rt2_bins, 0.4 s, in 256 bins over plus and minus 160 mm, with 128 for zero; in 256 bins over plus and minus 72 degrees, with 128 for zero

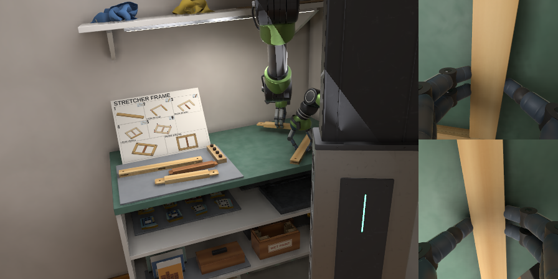R 464 130 19, -2 -7 -100, -27 -96 8, 32, tips 0 -24 144, 12 25 146, -12 25 146. L 696 225 47, -8 2 -100, 96 -26 -8, 32, tips 0 24 144, 12 -25 146, -12 -25 146. Base. Camera -980 188 662, 90 22 -38, 21 -97 -9

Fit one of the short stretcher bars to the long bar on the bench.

0 128 128 128 128 128 128 220 128 128 128 128 128 128 128 128 128 129 128 114 128 128 128 220 128 128 128 128 128 128 128 128 128 128 128 128
